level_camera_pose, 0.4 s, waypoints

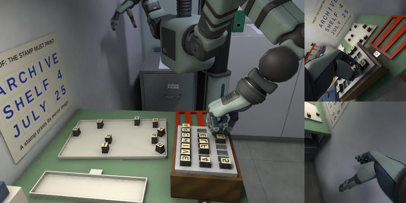R -135 175 1070, 0 100 0, -93 0 -36, 81, tips 13 -10 103, 18 89 104, 3 90 105, -11 90 102. L 152 334 454, 1 100 0, 99 -1 -13, 6, tips 12 -26 104, 13 -53 105, 6 -37 52, -9 -36 47. Base. Camera 425, -2 47 88, 100 5 0
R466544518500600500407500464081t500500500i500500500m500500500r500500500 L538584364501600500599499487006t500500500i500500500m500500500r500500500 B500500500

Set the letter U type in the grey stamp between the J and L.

R466544517 L538583364501600500599499487011t500504500i500496500r500500501
